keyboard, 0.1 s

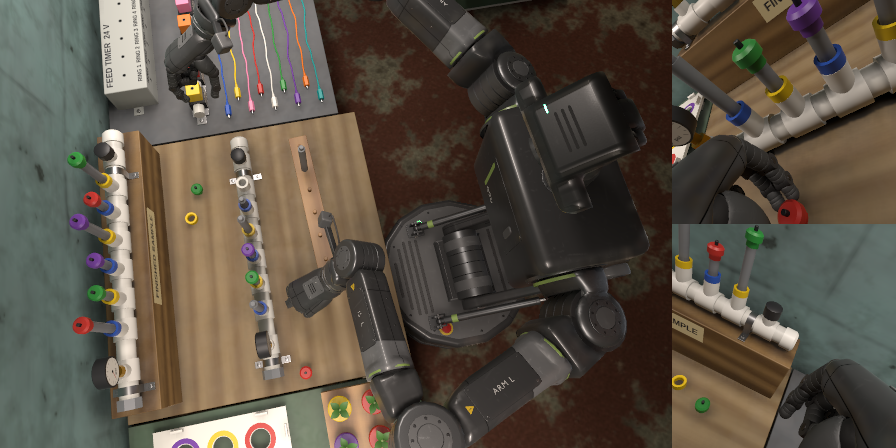R -267 779 490, 5 97 -24, -98 0 -18, 25, tips 16 19 124, 15 75 125, 6 44 74, -10 41 66, -21 39 59. L -57 968 124, 0 100 0, 90 0 44, 20, tips 15 -28 124, 24 -63 125, 6 -63 125, -10 -40 66, -21 -39 59. Base. Camera 991, 0 96 28, 100 0 0

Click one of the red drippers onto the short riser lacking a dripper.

L> r6 w2 x16
